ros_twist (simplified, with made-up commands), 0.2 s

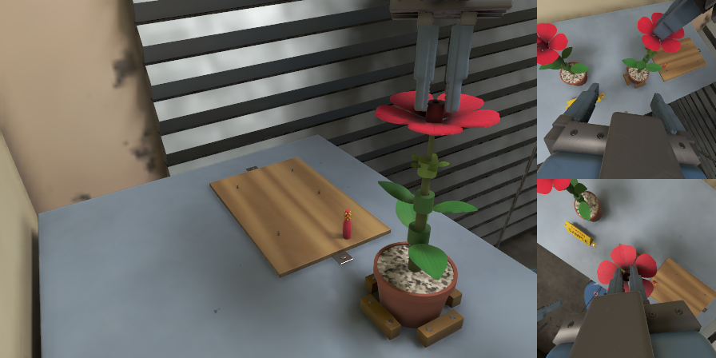R 611 -56 269, 29 19 -94, 54 -84 0, 14. L 536 91 258, 51 -48 -72, -69 -73 0, 94. Base. Camera 958 144 411, -51 -70 -50, -78 63 -7

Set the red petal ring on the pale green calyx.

right_twist: {linear: {x: -0.005, y: 0.000, z: -0.022}, angular: {x: 0.00, y: 0.00, z: 0.00}}
right_gripper: {position: 0.010}
left_twist: {linear: {x: 0.000, y: 0.000, z: 0.000}, angular: {x: 0.00, y: 0.00, z: 0.00}}
left_gripper: {position: 0.094}
cmd_vel: {linear: {x: 0.000, y: 0.000}, angular: {z: 0.00}}
